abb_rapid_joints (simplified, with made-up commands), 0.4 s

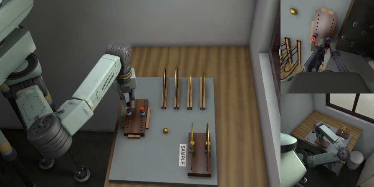R joints 42 106 -76 131 -69 90 -33, 530 157 118, 0 0 -100, -82 -57 0, 14. Torso joints 556. Base. Camera 1046 -574 1126, -36 57 -74, 90 43 -10
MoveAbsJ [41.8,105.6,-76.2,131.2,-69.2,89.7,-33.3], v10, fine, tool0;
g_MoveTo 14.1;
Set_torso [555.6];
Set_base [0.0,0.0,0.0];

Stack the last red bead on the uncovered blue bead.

MoveAbsJ [42.5,105.1,-76.6,132.1,-69.8,89.3,-33.4], v20, fine, tool0;
g_MoveTo 6.7;
